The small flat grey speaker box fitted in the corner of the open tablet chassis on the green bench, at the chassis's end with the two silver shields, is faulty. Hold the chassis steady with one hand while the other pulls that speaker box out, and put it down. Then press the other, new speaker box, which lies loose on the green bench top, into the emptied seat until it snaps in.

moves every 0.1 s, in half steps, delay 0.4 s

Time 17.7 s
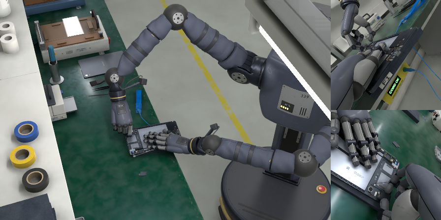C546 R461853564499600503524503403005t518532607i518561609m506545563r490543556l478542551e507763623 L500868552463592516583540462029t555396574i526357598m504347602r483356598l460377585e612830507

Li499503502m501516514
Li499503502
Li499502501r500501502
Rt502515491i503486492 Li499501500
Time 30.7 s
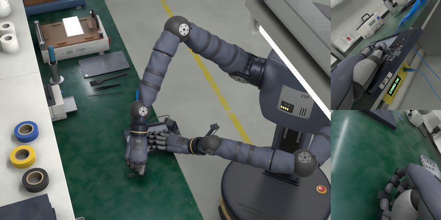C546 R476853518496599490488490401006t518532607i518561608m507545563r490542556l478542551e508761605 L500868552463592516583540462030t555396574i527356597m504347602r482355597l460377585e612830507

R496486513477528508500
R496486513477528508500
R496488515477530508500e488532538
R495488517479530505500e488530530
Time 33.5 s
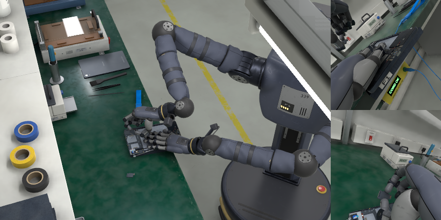C546 R466840553453587485418463545006t518532607i518561608m507545563r490542556l478542551e497782623 L500868552463592516583540462030t555396574i527357597m504347602r482355597l460377585e612830507

R488514516499532480500e502492486
R488516516499532478500e507478479
R488518514499532478500e510470474
R490518514499532480500e508474472 Lr501501502
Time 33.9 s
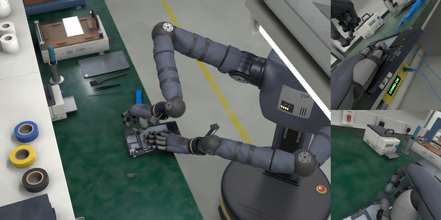C546 R465842558463593494427476564006t518532607i518561608m507545563r490542556l478542551e496783621 L500868552463592516583540462029t555396574i527357597m504347602r482355597l460377585e612830507

R492522511499532480500e502490475
R491524509499534482500e503490469
R489524508499532482500e503492467 Lr500500501
R491522505500530484500e500500472
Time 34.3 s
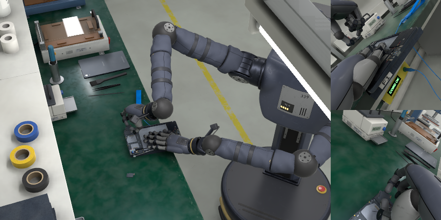C546 R463845562478597500442487581006t518532607i518561608m507545563r490542556l478542551e498778616 L500868552463592516583540462029t555396574i527357597m504347602r482355597l460377585e612830507

R495524505500528486500e498504472 Lr500501502
R496520501500522488500e500500474 Lr500502502
R496516499501514492500e503496479 Lr500501501
R496510501501508496500
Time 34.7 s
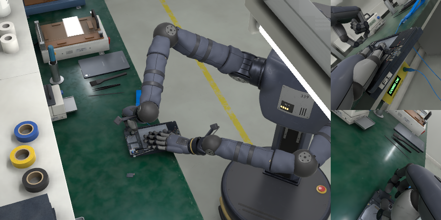C546 R463850564491600502463495593006t518532607i518561608m507545563r490542556l478542551e498776610 L500868552463592516583540462029t555396574i527357597m504347602r483354597l460377585e612830507

R496504501 Lr499500500
hold
hold
R498504502500502500500 Li499503504r500500499
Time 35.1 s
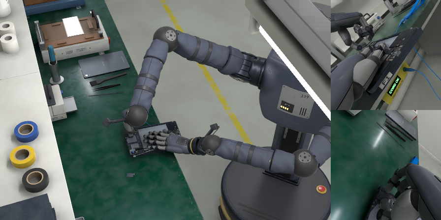C546 R463853565499600504476496597006t518532607i518561608m507545563r490542556l478542551e498776606 L500868552463592516583540462029t555396574i527357597m504347602r483355597l460377585e612830507

R499508506
R499510506500502500500 Lr500501501
R496508503
R496508499
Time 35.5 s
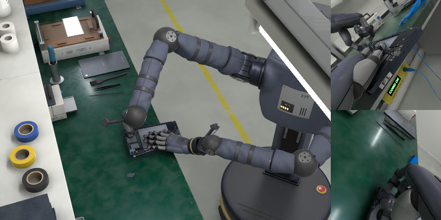C546 R463853565499600504478496597006t518532607i518561608m507545563r490542556l478542551e498776606 L500868552463592516583540462030t555396574i527356597m504347602r482354597l460377585e612830507

R496510499
Li500504504
hold
Li500503503
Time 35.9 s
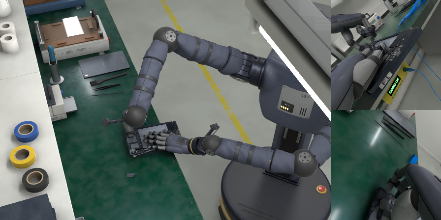C546 R463854566499600504479496598006t518532606i518561608m507545563r490542556l478542551e498777606 L500868552463592516583540462030t555396574i526356597m504347602r482355597l460377585e612830507

Li500503504
hold
R498504498
R498500498 Li500505505r501501501
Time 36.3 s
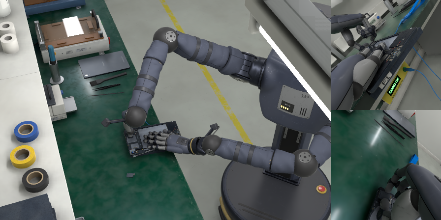C546 R463854566499600503479496598006t518532606i518561608m507545563r490542556l478542551e498777606 L500868552463592516584540462030t555396574i526356597m504347602r482355597l460377585e612830507

R495498495500498498500 Li500506506
R495498491500496500500 Li500505505
R495502493500496500500 Li500503503r500501502
R497508496
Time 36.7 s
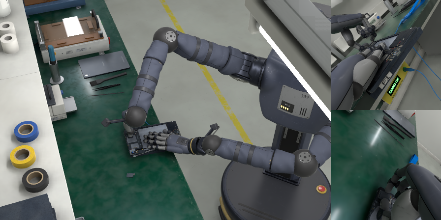C546 R463854566499600503479496598006t518532606i518561608m507545563r490542556l478542551e498777606 L500868552463592516583540462030t555396574i527356597m504347602r482355597l460377585e612830507

R498510498
R498510500
hold
hold
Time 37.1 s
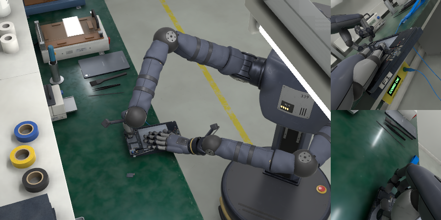C546 R462854565499600503476497597006t518532607i518561608m507545563r490542556l478542551e498777605 L500868552463592516584540462030t555396574i527356597m504347602r482354597l460377585e612830507

R496504499i500496499 Lr500501501
Rt500501499i500499499 Li500504504
Rt500499500i500501500 Lr500501500
R498502500t500497501i500502500 Lr500502501
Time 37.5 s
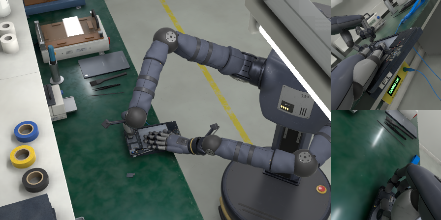C546 R463855565499600503476497597006t518532607i518561608m507545563r490542556l478542551e498777605 L500868552463592516584540462030t555396574i527356597m504347602r482355597l460377585e612830507

R498494500496500499500t500497500i500502500 Lr500501499
R498488502493500497500t500499500i500502500m500499502r500499502l500499501 Lr500501499
R498490502m500499506r500500504 Lr500500497
Rm500498507r500499503l501498505 Li500504504r500499496
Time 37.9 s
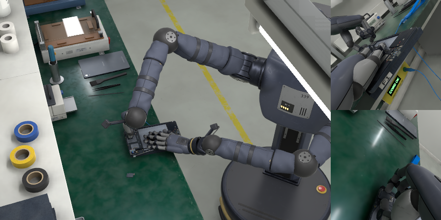C546 R462854565499600503476497597007t518531607i518561608m507545563r490542556l478542551e498777605 L500868552463592516583540462029t555396574i527357597m504347602r482355598l460377585e612830507

R496502499500500500500m500499507r500499506l500500504 Lr500498495
Rt500504500i500496500m500500506r500499507l501499506 Lr500500498
Rt500505500i500495500 Li500504505m501521517r500499501
R498504498i500495500 Lr500501503
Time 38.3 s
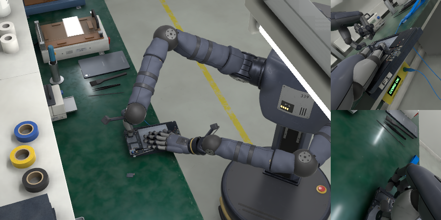C546 R463852565500600500476500597009t518530607i518563608m507544568r490542559l478540553e498776608 L500868552463592516584540462029t555396574i527357597m504347602r482355596l460377585e612830507

Rt500503500i501495500
Ri501495500 Lr500502502
Rt500502500i501495500 Lm500522518
Rt500502500i500495500 Lr500501501
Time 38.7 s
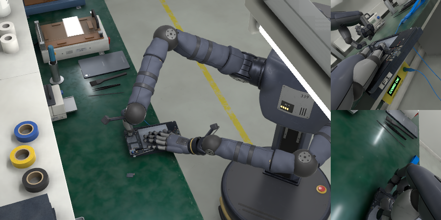C546 R463852565500600500476500597002t518534607i518559608m507544574r490541566l479539559e498776608 L500868552463592516584540462029t555396574i527356597m504347602r482354595l460377585e612830507

Rt500503500 Lm500522519r500501502
Rt500503500
Rt500504500
Rt500505499 Lm500521518r500501501
